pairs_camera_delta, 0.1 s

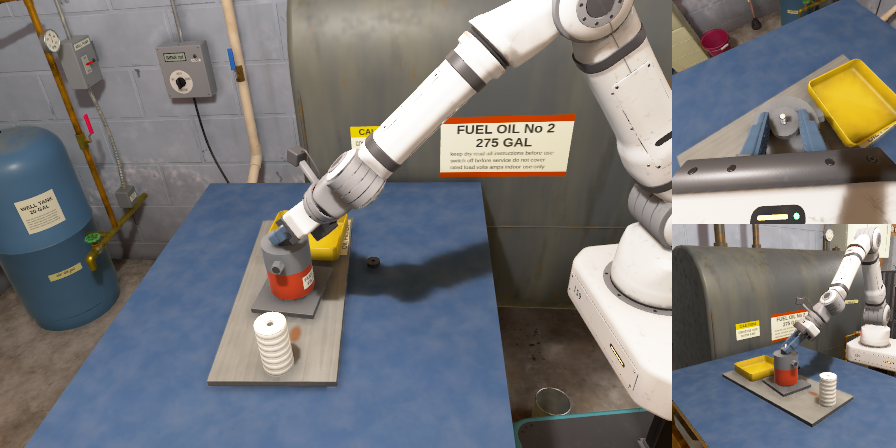R -93 15 950, -55 36 75, 57 -49 65, 34. Camera 679, -9 -83 -55

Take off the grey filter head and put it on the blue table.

position x=+0 y=-1 z=+0 rotation rx=+0.0 ry=+0.0 rz=+0.0 grip=-33
